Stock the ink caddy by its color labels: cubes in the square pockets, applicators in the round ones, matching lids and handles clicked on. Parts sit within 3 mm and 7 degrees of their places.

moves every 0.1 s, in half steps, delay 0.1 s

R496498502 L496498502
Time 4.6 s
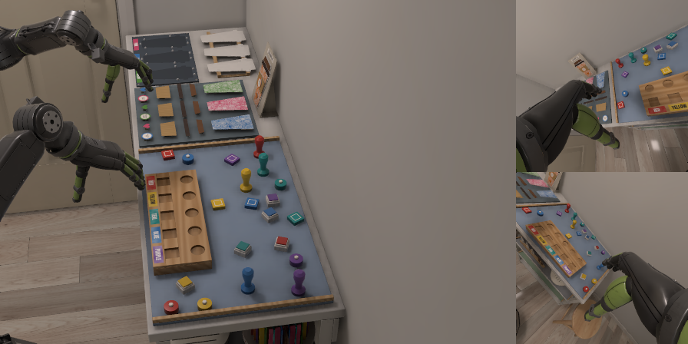C539 R430734523501600500588500548096t515488623i521606624m504606625r487607622l472604602e379707443 L423752637500600500412500452096t515512623i521394624m504394625r487393622l472396602e341736661

B504500496
B513501487
R501498502 B525502474
B537502462
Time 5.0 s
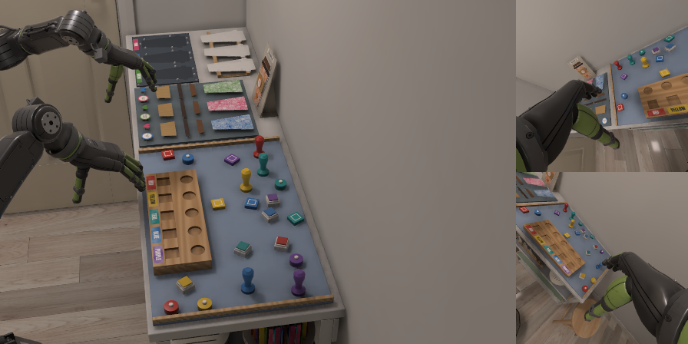C539 R432733520501600500590499544096t515488623i521606624m504606625r487607622l472604602e380707443 L430751634501600500410501456096t515512623i521394624m504394625r487393622l472396602e350736663

B546502453
L508504503 B551503447
B553503444
B552502445
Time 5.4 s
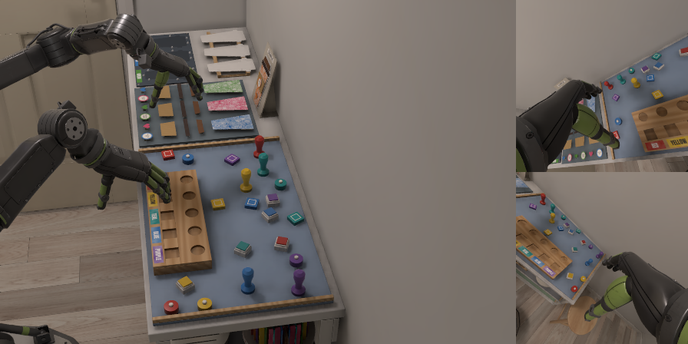C539 R445734514500600500595500532096t515488623i521606624m504606625r487607622l472604602e381707444 L458752628500600500405500468096t515512623i521394624m504394625r487393622l472396602e377736665

B548502450
B541502458
B531502468
B519501480
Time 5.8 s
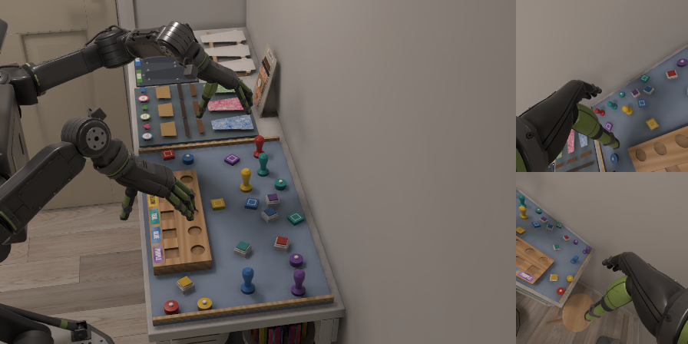C539 R456734505500600500598500518096t515488623i521606624m504606625r487607622l472604602e382708445 L486752615500600500402500482096t515512623i521394624m504394625r487393622l472396602e412736664

hold
hold
hold
hold
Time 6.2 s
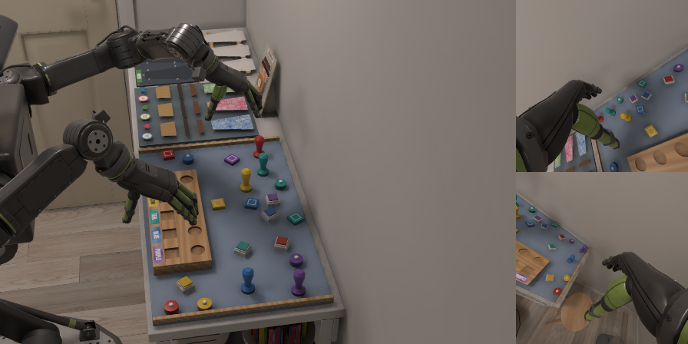C539 R456733503501600500599499516096t515488623i521606624m504606625r487607622l472604602e383708445 L488751612500600500401500484096t515512623i521394624m504394625r487393622l472396602e420736663

hold
hold
hold
hold
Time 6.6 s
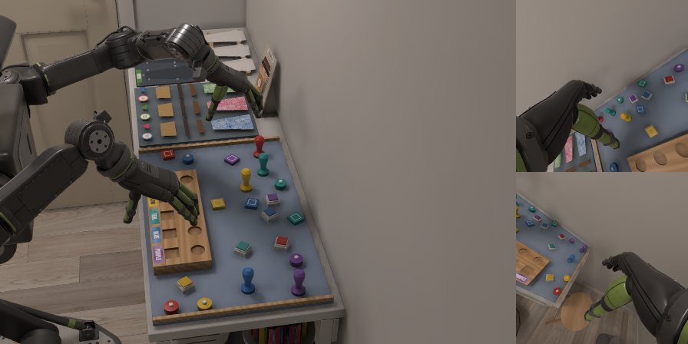C539 R457734503500600500599500516096t515488623i521606624m504606625r487607622l472604602e383707445 L490752613500600500401500484096t515512623i521394624m504394625r487393622l472396602e420736663

hold
hold
hold
R500500500
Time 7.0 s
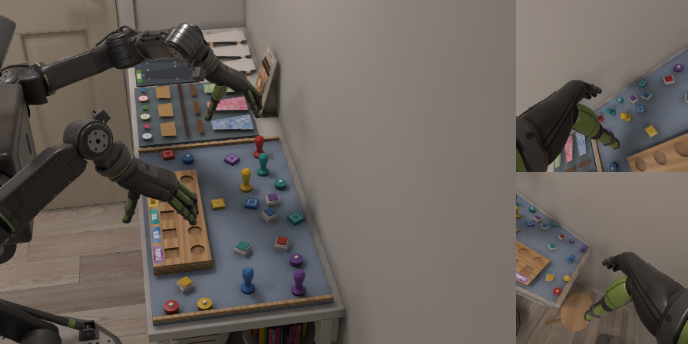C539 R457733503500600500599500516096t515488623i521606624m504606625r487607622l472604602e383707445 L489752613500600500401500484096t515512623i521394624m504394625r487393622l472396602e420736663

R499502494500502500500
R497504488502504499500e492512492
R498508481504504498500e489516490
R498512477504504500500e488522488
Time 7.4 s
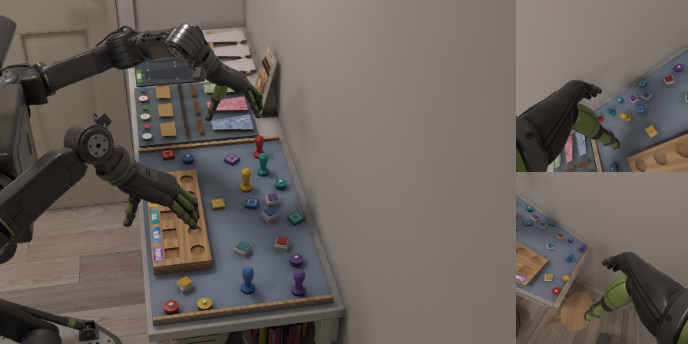C539 R457735501501600501599499514096t515488623i521606624m504606625r487607622l472604602e382709444 L489752613500600500401500484096t515512623i521394624m504394625r487393622l472396602e420736663

R500518474506504499500e487528486
R501524471506504499500e488536483
R501526473506504499500e490542482
R501534478509504500500e493546484
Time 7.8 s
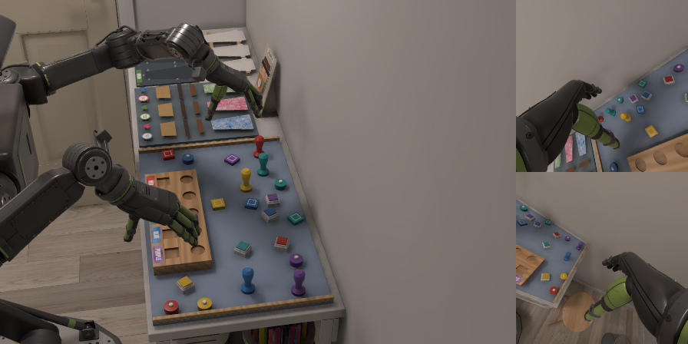C539 R458740494501600506599498511096t515488623i521606624m504606625r487607622l472604602e380715441 L489752613500600500401500484096t515512623i521394624m504394625r487393622l472396602e420736663

R504538483509502500500e495548485
R505542491509498500500e502554486
R506546499507496501500e510556489
R507546512507492501500e518556492
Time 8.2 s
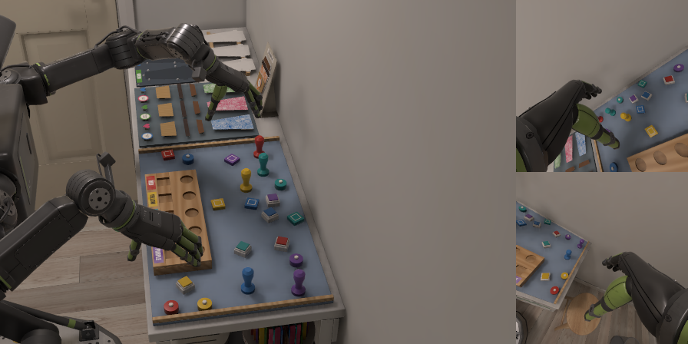C539 R459749491500599513599498511096t515488623i521606624m504606625r487607622l472604602e379727437 L489752613500600500401500484096t515512623i521394624m504394625r487393622l472396602e420736663

R509548525507490501500e526556495
R511546535507486501500e531550497
R511542545504484500500
R511538554502482499500e545544509
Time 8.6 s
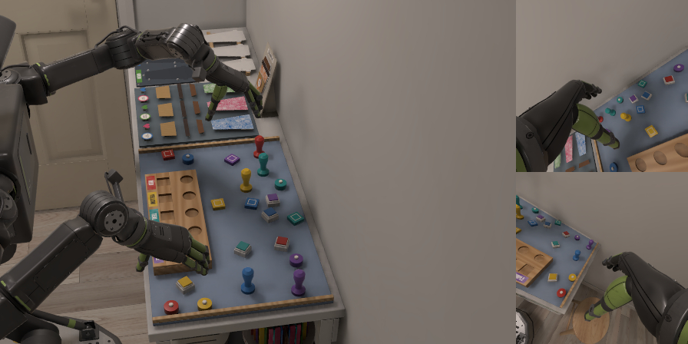C539 R462760497498598519598499519096t515488623i521606624m504606625r487607622l472604602e384739436 L489752613500600500401500484096t515512623i521394624m504394625r487393622l472396602e420736663

R509536561499480498500e549534511 Le499498498
R507530565497478497500e550522515 Le499500498
R503524566494476496500e553514516
R502520565494476496500e552510519
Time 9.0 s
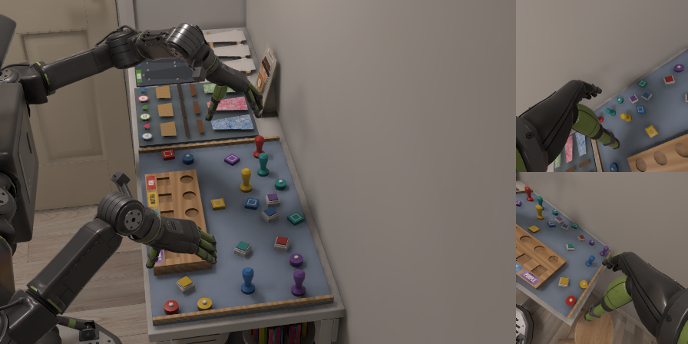C539 R464768510496599517594498535096t515488623i521606624m504606625r487607622l472604602e395746439 L489752613500600500401500484096t515512623i521394624m504394625r487393622l472396602e420736663

R501516561491478495500e550502520
R498514555491480495500e543496518
R496512550491482495500e539494518
R495508544490484493500e533490516
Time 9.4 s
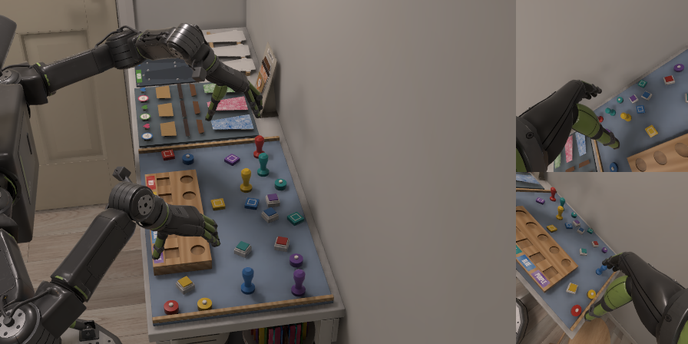C539 R465772524497600509586498551096t515488623i521606624m504606625r487607622l472604602e408747444 L489752613500600500401500484096t515512623i521394624m504394625r487393622l472396602e420736663

R494506536490486493500e529490516
R495504528491488495500e525490513
R496504521492490497500e522490510
R496502515495492498500e514494507
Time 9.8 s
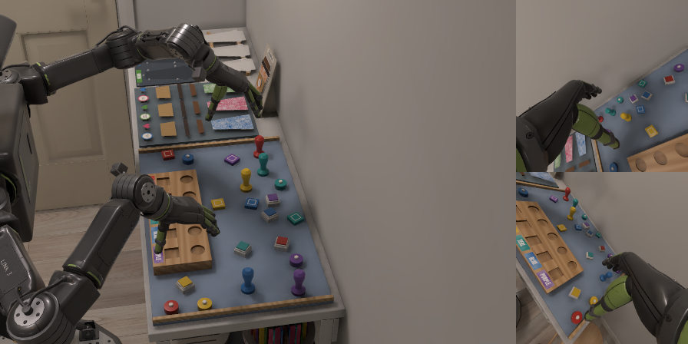C539 R464774530500600503581498559096t515488623i521606624m504606625r487607622l472604602e412745447 L489752613500600500401500484096t515512623i521394624m504394625r487393622l472396602e420736663

R496500511e509498505
Re505500502
hold
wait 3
R496496502
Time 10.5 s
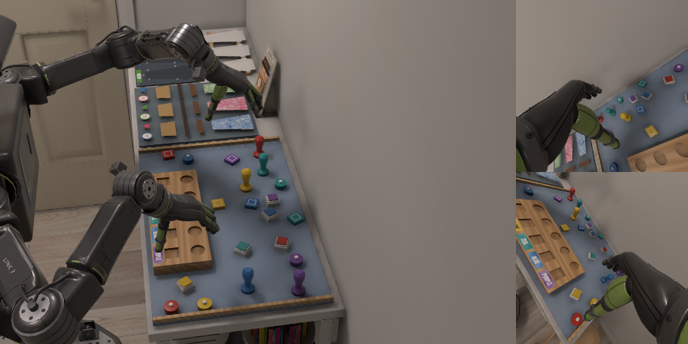C539 R464774531501600501579499561096t515488623i521606624m504606625r487607622l472604602e414744448 L489752613500600500401500484096t515512623i521394624m504394625r487393622l472396602e420736663

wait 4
Ri498500500m500487500r500495501
Ri496500500m500461491r500472499l501485506
Ri495500500m501444468r501440477l505454502
Rm502454454r502442452l507437477
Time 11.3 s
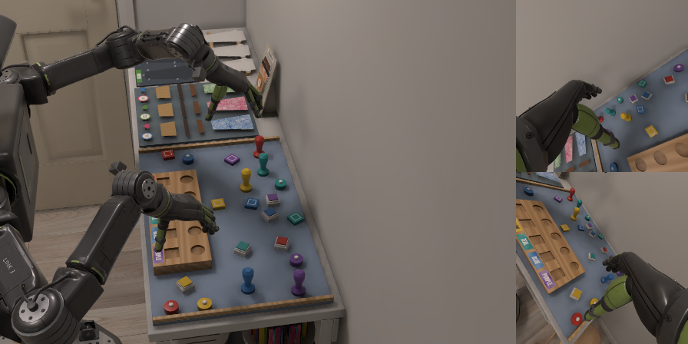C539 R464774531501600501579499561094t515488623i519606624m504589624r487597623l472601604e414744448 L489752613500600500401500484096t515512623i521394624m504394625r487393622l472396602e420736663

Ri498500500m502478461r505468448l506454454
Rl504483460
Rm500499493r500500489l501499481
Rm500500498l500501494
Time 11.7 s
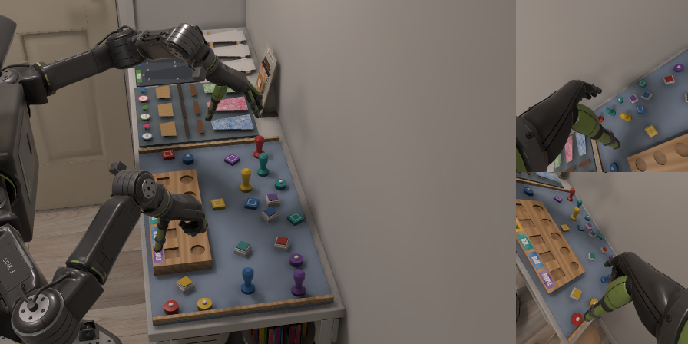C539 R464774531501600501579499561072t515488623i516605624m506544577r490540569l478538567e414744448 L489752613500600500401500484096t515512623i521394624m504394625r487393622l472396602e420736663

R499500503t500509501i500491501m500500499r500500499l501500496 L493498505
R497508503t500512501i500489501 L484496514
R496522502t500514501i500486501 L471496524500498500500
R496540502t500512500i500487500 L455498537
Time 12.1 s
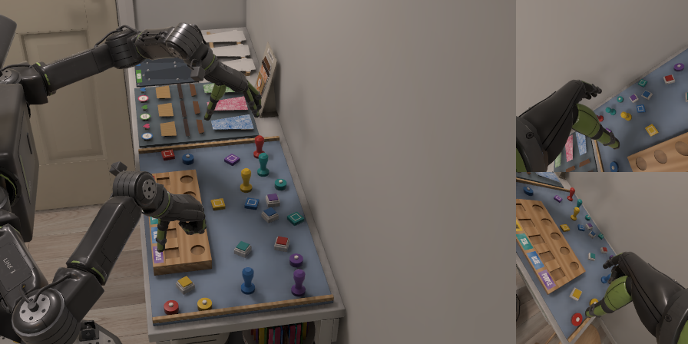C539 R464775531501600501579499561060t515496624i515597625m506544575r490540566l479539560e414744448 L488752614500600500401500484096t515512623i521394624m504394625r487393622l472396602e420736664

R498558501t500513500i500487500 L440500553500498500500
R499572503499500498500t500513500i500488500 L425502563500496500500
R497578503t500511500i500495500 L418504571500496500500
R497570503t500503500i500495500 L416504572498496501500
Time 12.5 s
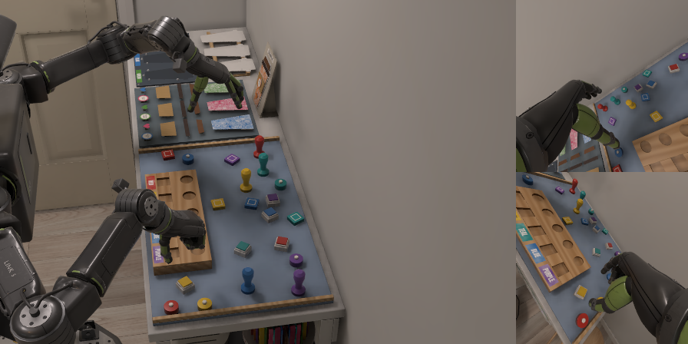C539 R464787531501600501579499561036t515511624i516581625m506544574r490540566l479539560e412748447 L476752624501600500402501482096t515512623i521394624m504394625r487393622l472396602e411739676

R498556501t500502500i500496500 L416506572499496503500
R498538501t500502500 L416506572501496502500
R498522501t500509499i500491499m500500499r500500499l500500499 L416506572500496500500e405502557
R498510501t500501500i499500500m500500499r500500499e503496501 L415506570500496500500
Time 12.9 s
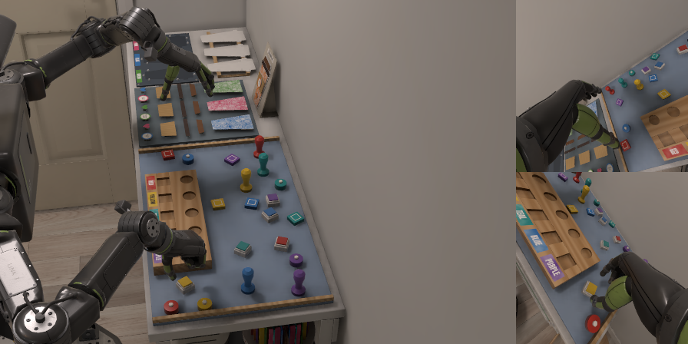C539 R464800531501600501579499561028t515516624i516575625m506544574r490540566l479539560e412752447 L458754640501600500402501479096t515512623i521394624m504394625r487393622l472396602e395742690

Rt500499500m500499500r500499500 L415506570500496500500
Rt500497500m500500501r500500501 L416506572501496502500
Rt500499500i500501500l500500501 L418506571501496502500
R499500498 L417508569498494501500
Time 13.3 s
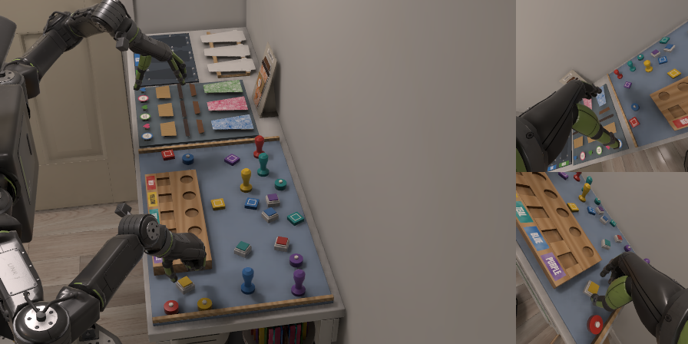C539 R464802532501600501579498561026t515518624i515575625m506543574r490540566l479539559e412752447 L439755655501600500403501476096t515512623i521394624m504394625r487393622l472396602e369743700

L420508566
L429508557500496500500
L442508547
L460508533
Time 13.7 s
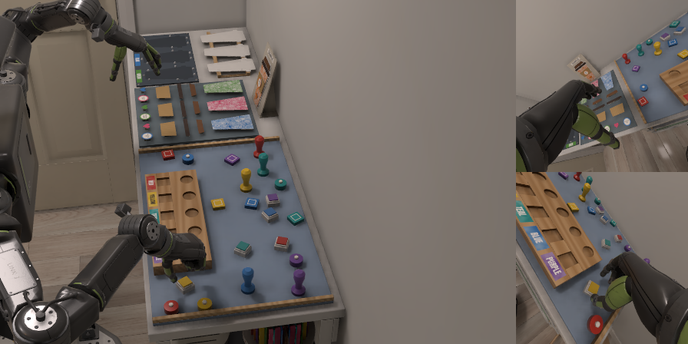C539 R464802532502600501579498561026t515518624i515575625m506543575r490540566l479539560e412752447 L422758670502600500404501472096t515512623i521394624m504394625r487393622l472396602e339741701

L478506520500498500500
L492502508
hold
hold
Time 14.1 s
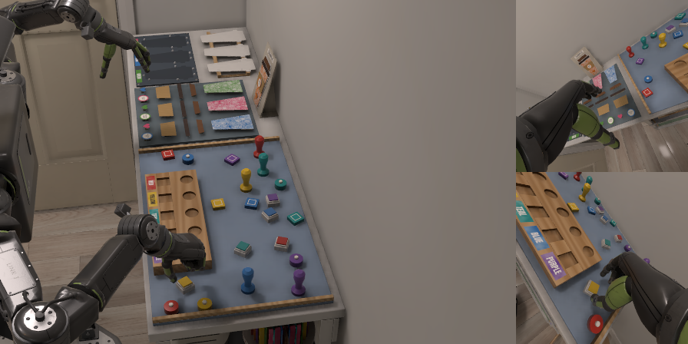C539 R464802531502600501579498561026t515518624i515575625m506543575r490540566l479539560e412752447 L416759675502600500404502471096t515512623i521394624m504394625r487393622l472396602e327740698

R500498500
hold
hold
R502500499
hold
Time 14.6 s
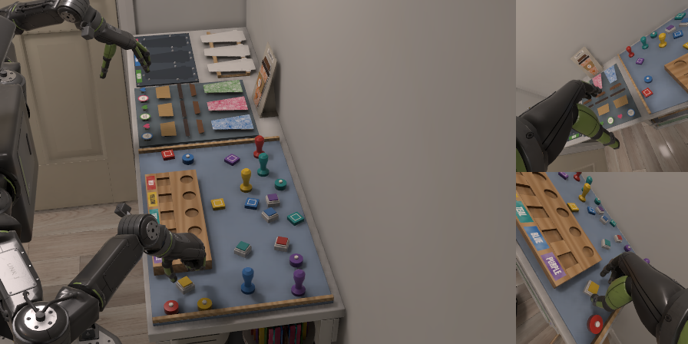C539 R464802532502600501579498561026t515518624i515575625m506543575r490540566l479539560e412752447 L416759675502600500404501471096t515512623i521394624m504394625r487393622l472396602e327740698

hold
hold
R498510496500498500500
R498520496
R500528496
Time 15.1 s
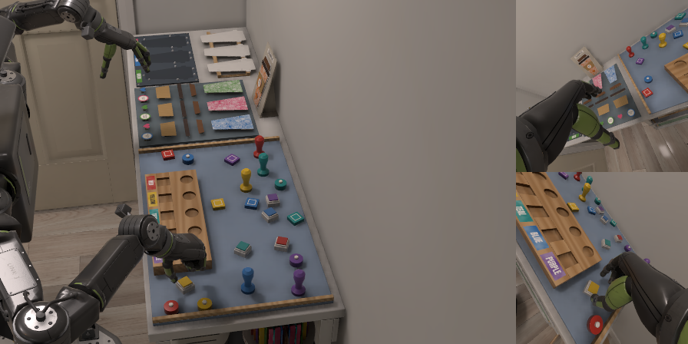C539 R464803531502600500579498561026t515518624i515575625m506543575r490540567l479539560e412752447 L416759675502600500404501471096t515512623i521394624m504394625r487393622l472396602e328740698

R501532497
R500524500
R500514500 L500498500
R500506500
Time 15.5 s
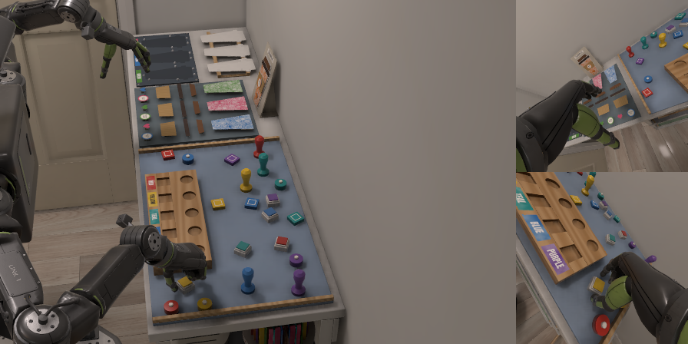C539 R464809531501600501579499561026t515518624i515575625m506543575r490540567l479539560e411754447 L416759675501600500404501471096t515512623i521394624m504394625r487393622l472396602e328740698

hold
hold
Rt500506500i500494500
Rt500512500i500488500
Rt500512500i500488500
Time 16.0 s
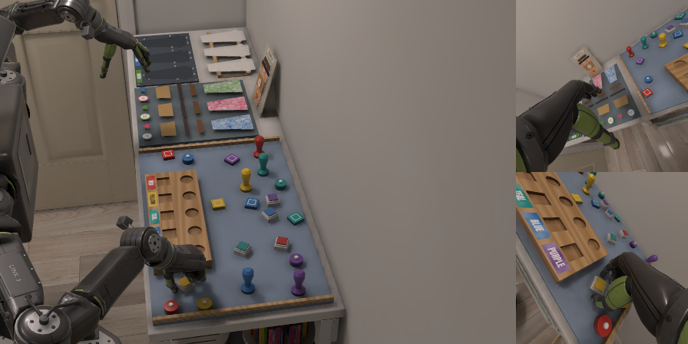C539 R464810531501600500579499561024t515519624i515574625m506543575r490540567l479539560e411754447 L416759675502600500404501471096t515512623i521394624m504394625r487393622l472396602e328740698

R500500500i500495500
Rt500503498i501496498m500500499r500500499l500500499
Rt501509497i502490497m500500497r500500497l501500497
R499498498t501512496i502486496
